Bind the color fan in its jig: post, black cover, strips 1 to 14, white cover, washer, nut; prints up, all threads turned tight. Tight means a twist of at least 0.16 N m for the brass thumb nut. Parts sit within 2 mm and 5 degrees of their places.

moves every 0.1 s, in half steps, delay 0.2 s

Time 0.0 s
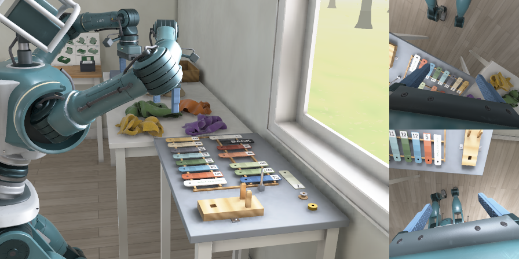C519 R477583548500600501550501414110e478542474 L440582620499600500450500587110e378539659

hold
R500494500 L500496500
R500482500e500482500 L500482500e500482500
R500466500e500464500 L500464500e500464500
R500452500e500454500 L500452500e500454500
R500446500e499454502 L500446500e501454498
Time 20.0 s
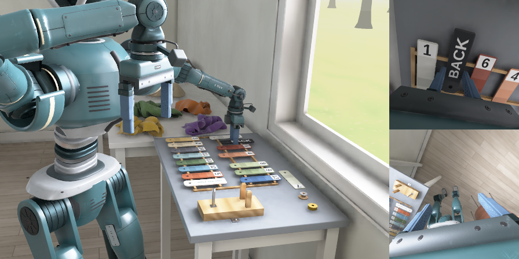C519 R474563451501600501447501415110e409523416 L544660683500600500521500402039e480575654

L484476394
L485482388
L484486385497500501500e476494505
L484486385e485498503
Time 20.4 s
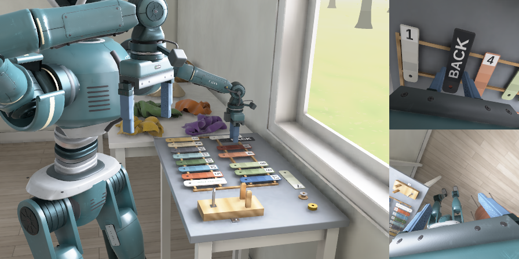C519 R474563451501600501447501415110e409523416 L541653664500600501521501402039e471572656

L483484387e495496502
L484484385e504494500
L484486385e514496499
L483486387e523500497
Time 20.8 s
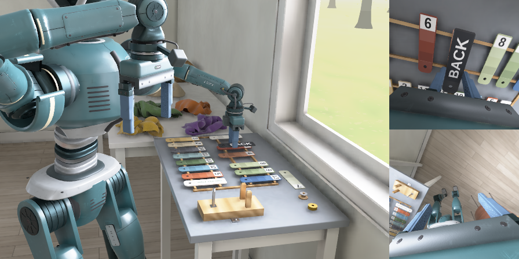C519 R474563451501600501447501415110e409523416 L538650640500600501521501402039e469571657

L483486387
L483484387
L485484388e564472488
L483484387498498499500e579464478
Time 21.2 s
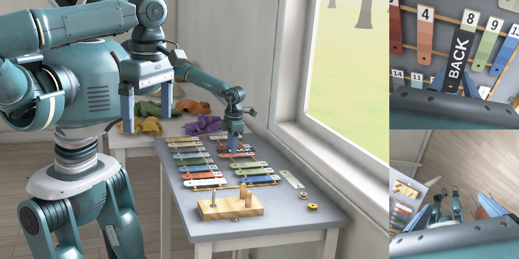C519 R474563451501600501447501415110e409523416 L534647616500600501521501402039e476569655

L482486385
L482486385
L485484388
L485484388
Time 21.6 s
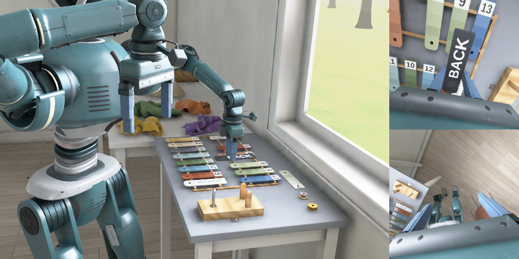C519 R474563451501600501447501415110e409523416 L531643592500600501521500402039e494563650

L484484385
L482484385
L481486386
L482488389497500501500
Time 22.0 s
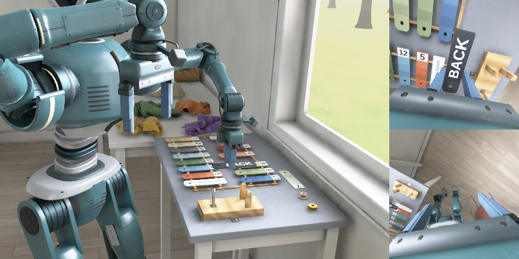C519 R474563451501600501447501415110e409523416 L528640568500600501521501402039e515559634

L485494397
L488502411
L491510438
L496514463
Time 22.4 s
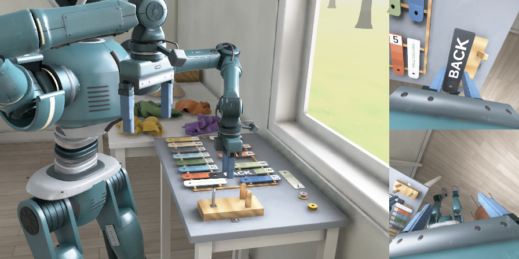C519 R474563451501600501447501415110e409523416 L524638546500600500521500402039e529558614

L497514485
L499510497
hold
L500502500
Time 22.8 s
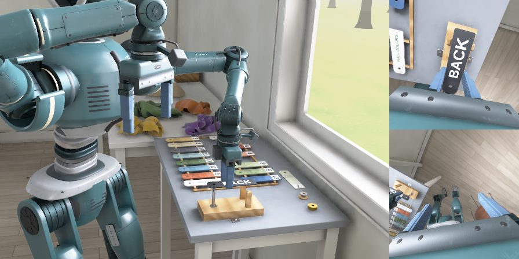C519 R474563451501600501447501415110e409523416 L523641539500600500521500402039e532559608

hold
hold
L502504501
L502510501
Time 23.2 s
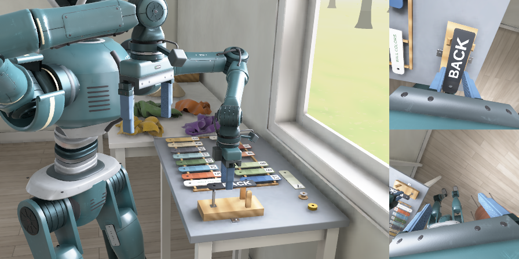C519 R474563451501600501447501415110e409523416 L523641539500600500521500402039e532559608

L500520500
L500528500
L500520500
hold
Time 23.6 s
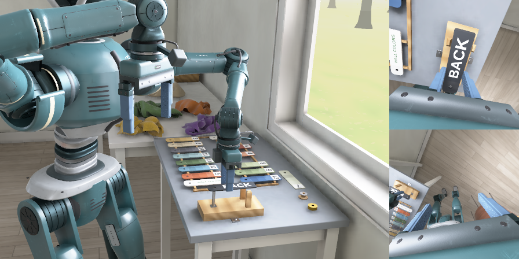C519 R474563451501600501447501415110e409523416 L524644539500600500521500402039e532561607

hold
L500522500
L500546500e504516484
L500556500e506518478
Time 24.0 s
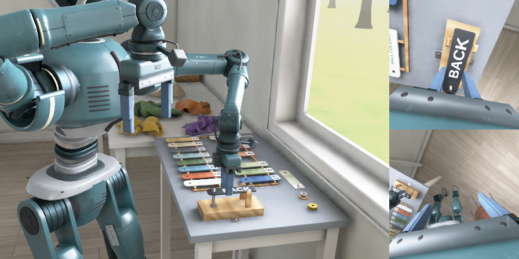C519 R474563451501600501447501415110e409523416 L524647539500600500521500402039e532562607

L501550498500500500513
L500530500
hold
hold
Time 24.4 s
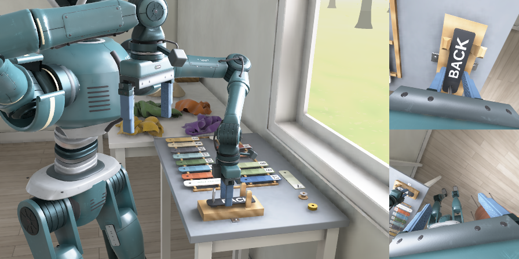C519 R474563451501600501447501415110e409523416 L524657539500600500521500402043e533566603

hold
L500502500
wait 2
L501484510
L501468526
L503470559
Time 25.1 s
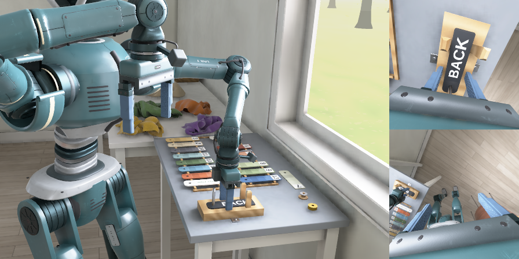C519 R474563451501600501447501415110e409523416 L524658539500600500521500402052e533565604

L505484593
L507494610
L510496613
L508500612
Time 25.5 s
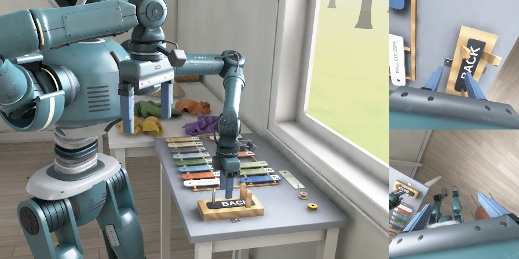C519 R474563451501600501447501415110e409523416 L524652553500600500522500402052e524563623

L507502614
L506502616
L507502614
L507502614503500499500
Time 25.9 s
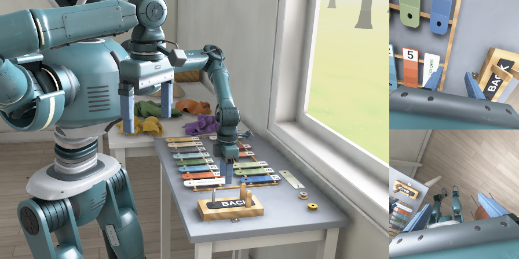C519 R474563451501600501447501415110e409523415 L526652577500600499521499402052e505562643

L507502614
L507502614
L508500612
L508500612e431492521
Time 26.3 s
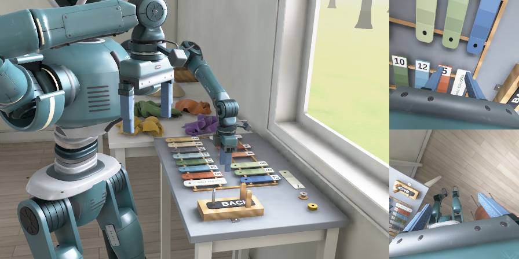C519 R474563451501600501447501415110e409523416 L527653601500600500522500402052e485560654

L508502612e438496516
L507502614e448498510
L507502614e459498507
L508502612e470498504
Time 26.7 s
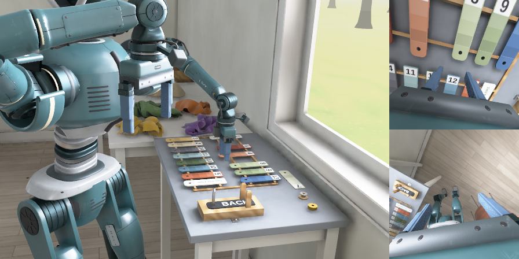C519 R474563451501600501447501415110e409523416 L528653625500600500522500402052e471559657

L506502611e480502503
L505500613e486504501
L507500614e496506503
L508500612e503512499
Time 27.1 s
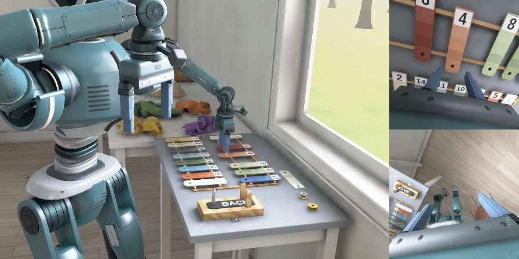C519 R474563451501600501447501415110e409523415 L529653649500600499522499402052e466559658

L507502610e513518498
L506502611e520522497
L505502613502500501500e531522494
L507504614e544530491
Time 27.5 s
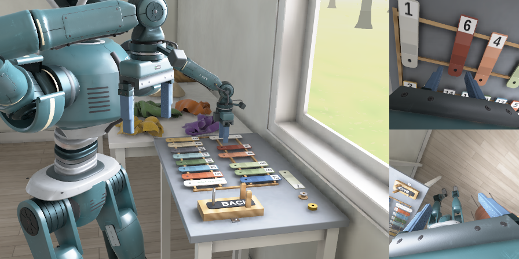C519 R474563451501600501447501415110e409523416 L531654673500600499522499402052e468562657

L506506607e552538486
L504516578e547538483
L502522545
L502516522
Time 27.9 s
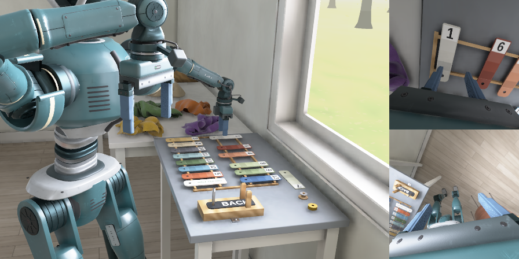C519 R474563451501600501447501415110e409523416 L532655696500600499522499402052e478570655

hold
L500502500503500499500
L500500500
hold
